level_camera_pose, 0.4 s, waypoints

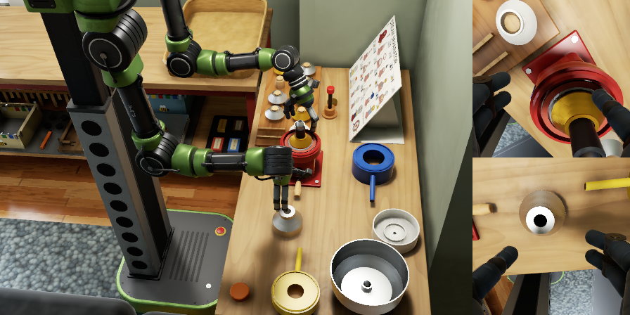R 30 1277 1072, 0 100 0, -16 0 -99, 71, tips 0 -45 145, 12 44 146, -12 44 146. L 110 1279 1396, -1 100 1, 66 2 -76, 86, tips 0 53 146, 12 -50 147, -12 -51 147. Base. Camera 2190, -6 72 70, 100 9 0
R508819518500600500484500401071t500500500i500500500m500500500 L528820599499600501566502424086t500500500i500500500m500500500 B500500500

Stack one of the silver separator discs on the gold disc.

R508819518500600500484500401072 L533823641499600502565502424086
